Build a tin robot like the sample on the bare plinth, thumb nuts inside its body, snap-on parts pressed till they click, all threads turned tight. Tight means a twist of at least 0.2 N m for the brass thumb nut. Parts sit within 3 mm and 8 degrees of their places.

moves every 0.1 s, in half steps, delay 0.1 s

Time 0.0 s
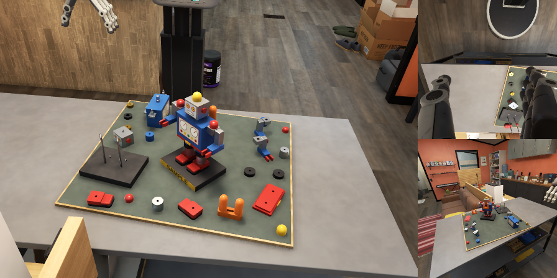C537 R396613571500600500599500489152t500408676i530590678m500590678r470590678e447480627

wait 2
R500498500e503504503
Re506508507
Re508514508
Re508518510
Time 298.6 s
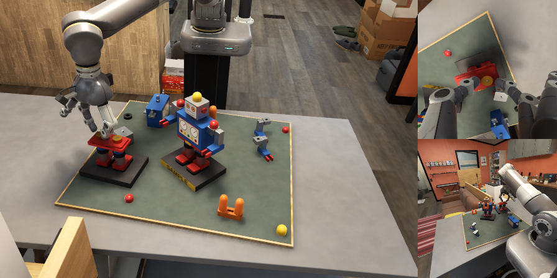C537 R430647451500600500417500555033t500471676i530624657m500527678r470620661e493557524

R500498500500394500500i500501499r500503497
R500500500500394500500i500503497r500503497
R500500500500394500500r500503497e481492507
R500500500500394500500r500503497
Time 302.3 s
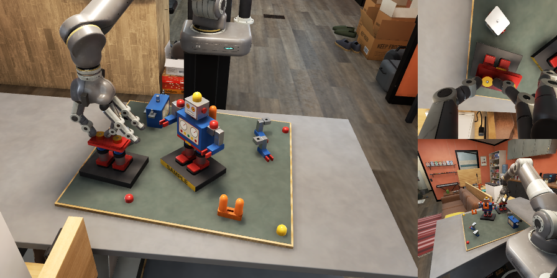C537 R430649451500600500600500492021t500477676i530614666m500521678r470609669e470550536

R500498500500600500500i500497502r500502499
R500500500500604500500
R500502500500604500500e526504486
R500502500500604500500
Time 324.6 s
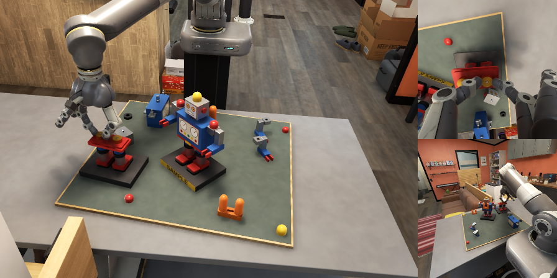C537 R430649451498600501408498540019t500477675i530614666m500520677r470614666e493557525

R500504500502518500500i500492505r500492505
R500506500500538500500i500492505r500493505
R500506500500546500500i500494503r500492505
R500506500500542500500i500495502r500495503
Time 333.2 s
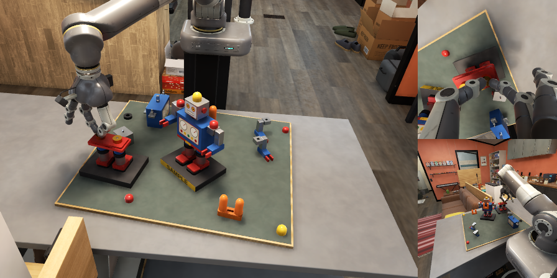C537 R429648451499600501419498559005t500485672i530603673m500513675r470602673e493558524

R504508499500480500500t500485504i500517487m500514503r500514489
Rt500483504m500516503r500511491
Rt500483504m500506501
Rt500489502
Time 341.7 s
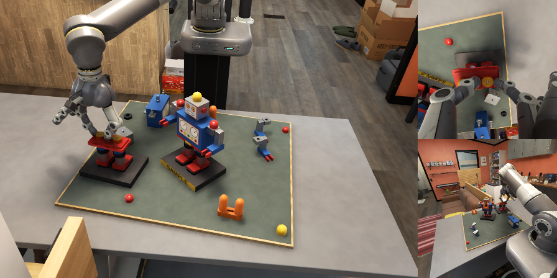C537 R430649451499600501409498541027t500473676i530625656m500524678r470621660e493557524

R500504500500500500500t500501500m500501500
Rt500507497i500497503m500487495r500502498
Rt500514494i500493506m500473489r500499501
Rt500522491i500493506m500465484r500495504
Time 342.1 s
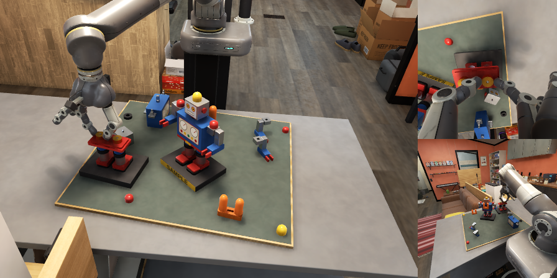C537 R430649451498600501409498540024t500476676i530625657m500523678r470621660e493558524

Ri500492506m500468485r500493506
R500502500i500492506r500492506
R500502500500502500500i500492506r500493505
R500504500500518500500i500492505r500495503
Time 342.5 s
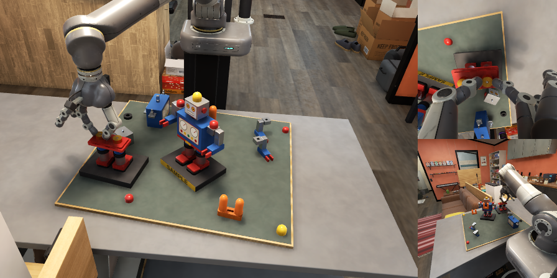C537 R430649451498600501409498541020t500477675i530615664m500520677r470614666e493558524

R500506500500536500500i500492505
R500506500500544500500i500492505r500501499
R500506500500544500500i500492505
R500506502502528500500i500492504
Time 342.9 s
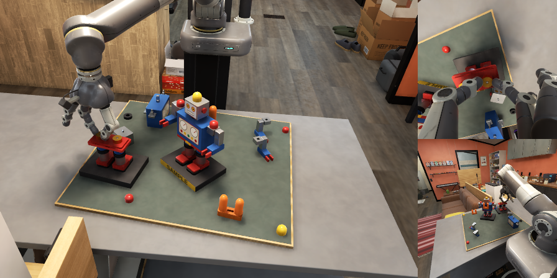C537 R430649451499600501420498560018t500479675i530606671m500520677r470603673e493559523

hold
Rt500515494m500478491
R502514498500500500500
Rm500479491r500506496
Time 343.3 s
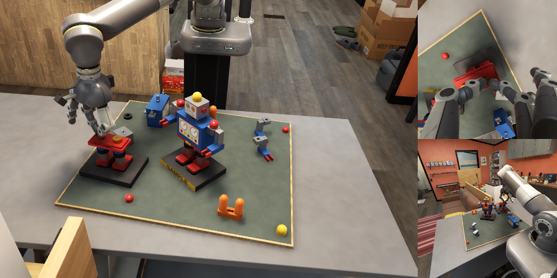C537 R430648451499600502428498569004t500486672i530598675m500513675r470603673e494560523

hold
R502514498502492500500m500478490
R504508497502460500500t500504499i500507497m500486494r500509494
R504504497500430500500t500493502i500518489m500502500r500516488
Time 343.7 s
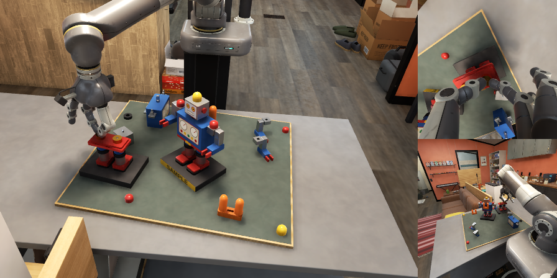C537 R430648451499600502427498568004t500486672i530598675m500513675r470604673e494559523

R504506497500446500500t500486504i500520487m500512503r500514490
Rt500485504i500516489m500514503r500516487
R504510499t500483504i500513490m500515503
R504510499t500483504m500506501r500505496
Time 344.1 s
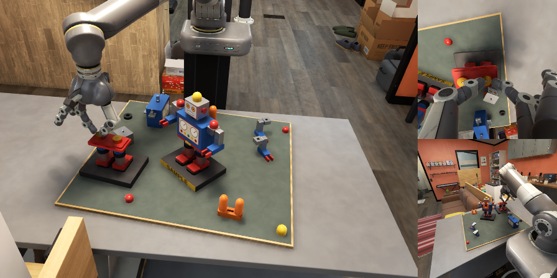C537 R429647451498600501408498540017t500482673i530617663m500522677r470618663e492557525

Rt500492501m500501500r500503497
Rt500496501
hold
hold
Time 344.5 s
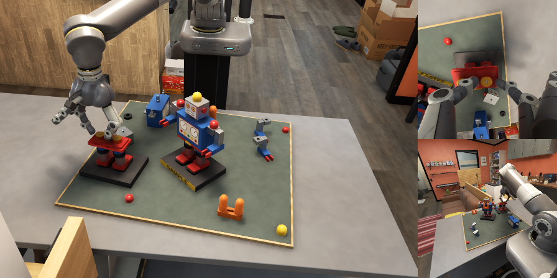C537 R430649451498600501408498540035t500469676i530625657m500528678r470624658e492557524

Rt500498501
hold
Rt500499501
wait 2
R500502500t500506500m500495500
R500504500
Rt500506499m500495500
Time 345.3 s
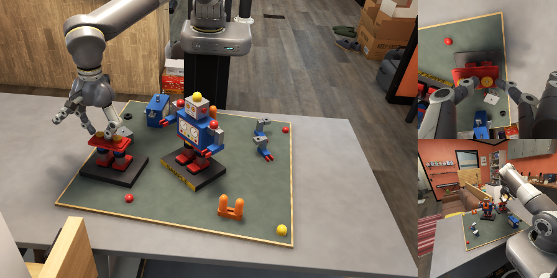C537 R430648451498600501408498540032t500471676i530625657m500526678r470625657e492557524

Rt500506500m500495500
Rt500506500m500500499
Rt500504499m500494498
Rt500512495i500497503m500481492r500494505
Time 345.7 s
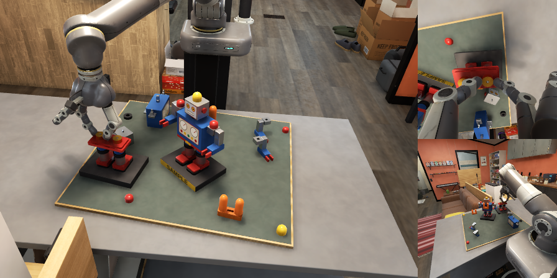C537 R430648451498600501408498540024t500477677i530625657m500524678r470625657e492557524

Rt500519491i500493506m500468486r500493506
Rt500521490i500491507m500465484r500493506
Rt500521491i500492506r500492506
R498504502500502500500t500521491i500492506r500492506
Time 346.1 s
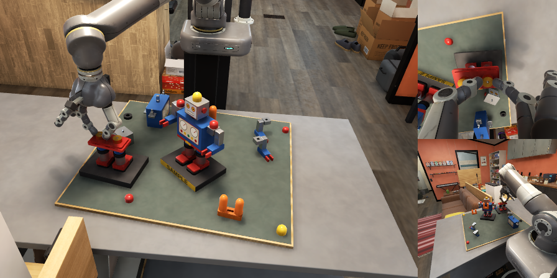C537 R430649451498600501408498540019t500478675i530617663m500521677r470618663e492557524

R498506502500518500500i500492505r500492506
R498506502500536500500i500492505r500492505
R498508502500544500500i500492505r500492505
R500508502502544500500i500492505m500468485r500492505
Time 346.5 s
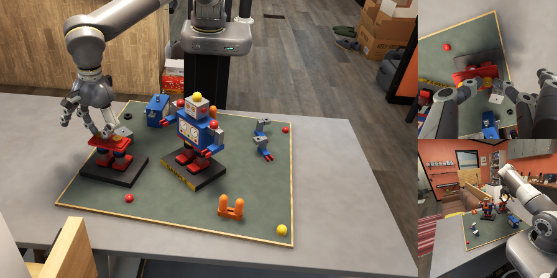C537 R430649451498600501417498555018t500479675i530608669m500520677r470608670e493558524

R500508502502528500500i500492505m500470486r500492505
Rt500514494i500494503m500480491r500495503
Ri500497501m500481491r500498501
Rt500510496m500479490r500501499
R504514497500494500500i500499500
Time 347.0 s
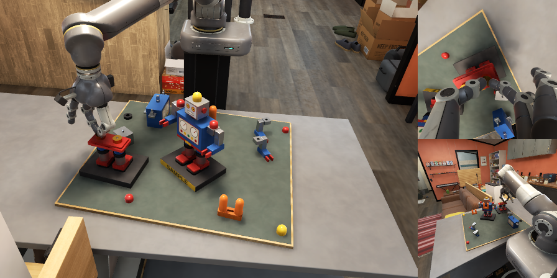C537 R430648451499600501427498568004t500486672i530599675m500513675r470600675e494559523

R504510497500462500500t500504498i500506497m500487494r500507496
R504506497502434500500t500493502i500518489m500502500r500515490
R504506497502450500500t500486503i500522486m500512502r500520486
R504508499500480500500t500485504i500518487m500514503r500518486
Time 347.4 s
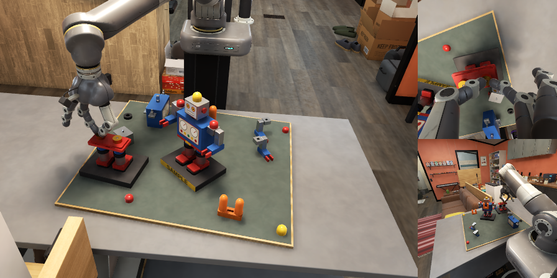C537 R430647451498600501412498547006t500485672i530605671m500514675r470607670e492557525

Rt500483504i500512491m500514503
R502508500t500485504m500506502
Rt500494501m500501500
Rt500498501m500499500
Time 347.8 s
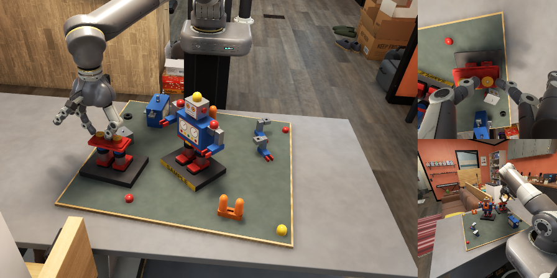C537 R430649451498600501408498540034t500471676i530624658m500528678r470624657e492557525

Rt500499500
hold
Rt500499500
hold
hold
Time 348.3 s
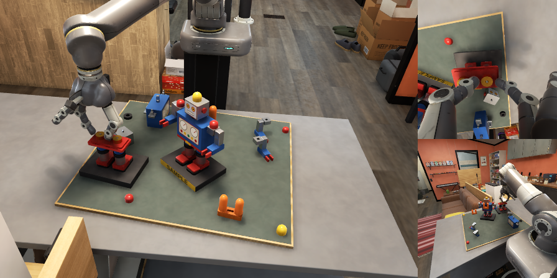C537 R430649451498600501408498540033t500471676i530625657m500527678r470624657e492557525

R500502500t500504500m500495500
R500504500t500505500
Rm500495500
Rt500505500m500495500
Rt500505500m500501500
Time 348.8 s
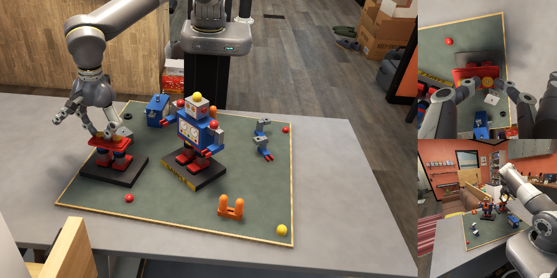C537 R430649451498600501408498540026t500474676i530625657m500523678r470625657e492557525

Rt500505500m500501500
R498504500t500507497i500497502m500487495r500498502
Rt500514494i500494505m500473489r500495504
Rt500521491i500493506m500463483r500493506
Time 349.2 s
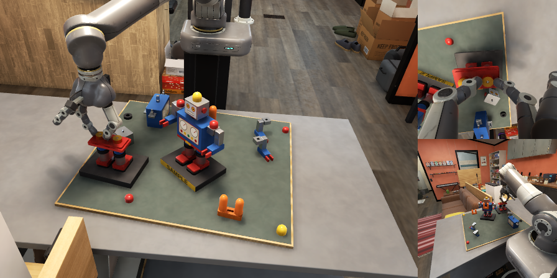C537 R430649451499600501408498540022t500477676i530623658m500522678r470624657e492557525

Rt500521491i500492506m500466484r500492506
R500502500502504502500i500492506r500492506
R500504500502520500500i500492506r500492506
R498506500500536500500t500521491i500492505r500492505
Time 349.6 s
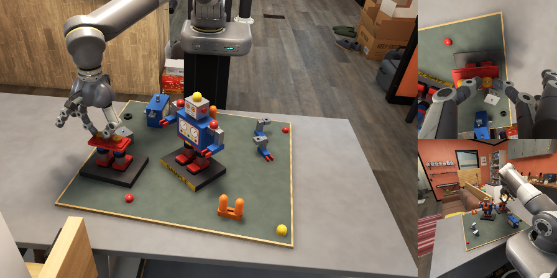C537 R430649451498600501410498543019t500477675i530614665m500520677r470615664e492557525

R498506500500544500500i500492505r500492505
R500506502502542500500i500492505r500492505
R500508502500526500500i500492505r500492504
R500510500500510500500t500518493i500492505m500473488r500493504
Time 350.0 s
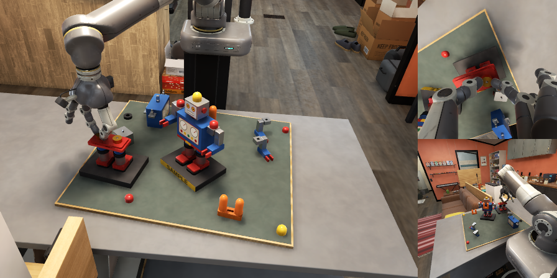C537 R430648451499600502426498567012t500480674i530605671m500515675r470605671e493559523

R504514499t500510496i500495502m500479490r500494504
hold
R504514499502494500500t500510496i500501499m500478490r500497502
R504508499502460500500t500504499i500508496m500486494r500505497e500500500
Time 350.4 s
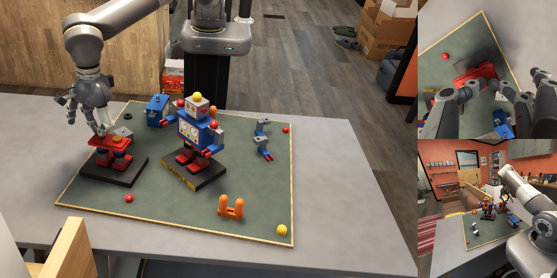C537 R429648451499600501427498568004t500485672i530598675m500513675r470599675e493559524

R504504499502432500500t500494502i500519489m500502500r500516490
R504506499502448500500t500487504i500520487m500512503r500521486
R504508499t500485504i500515489m500514503r500516489
R504510499500496500500t500483505i500509492m500514503r500512491
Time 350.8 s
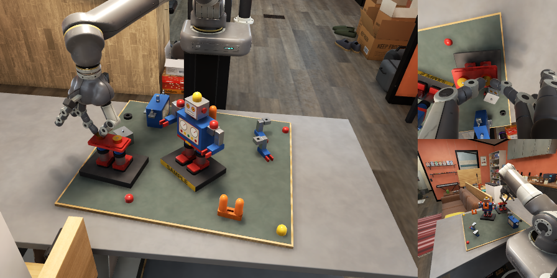C537 R429647451498600501408498540012t500483672i530617664m500519676r470614665e492557524

Rt500482505i500506494m500506501r500508494
Rt500488502i500504496
Rt500495501
Rt500497500
